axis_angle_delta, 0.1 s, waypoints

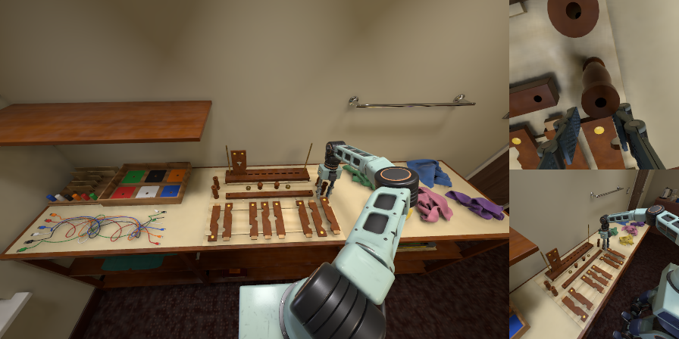R 549 -269 60, -21 0 -98, -1 -100 1, 40. Base. Camera 2 131 815, 71 -3 -71, -4 -100 0

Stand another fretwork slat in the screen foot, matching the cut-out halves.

position: -0.1 10.9 8.2; rotation: -0.21 -0.89 -0.40 19.2; gripper: 3.1
base: 0.0 0.0 0.0
